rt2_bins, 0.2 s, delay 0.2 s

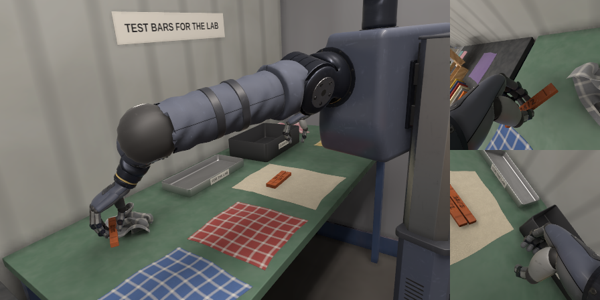R 572 -278 102, 0 0 -100, 73 68 0, 36, tips 15 21 124, 21 72 126, 4 72 126, -12 73 122, -28 75 109. L 424 574 96, 0 1 -100, -33 -94 -1, 15, tips 15 -32 125, 21 -62 125, 4 -61 125, -12 -60 122, -28 -58 109. Base. Camera -385 728 530, 79 -52 -31, -57 -82 -9

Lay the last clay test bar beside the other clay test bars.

0 128 128 128 128 128 128 159 128 128 128 128 128 128 128 128 128 128 128 128 128 128 128 129 101 129 127 129 113 253 128 128 128 128 128 128 128 128 128 128 128 128 128 128 128 128 128 128
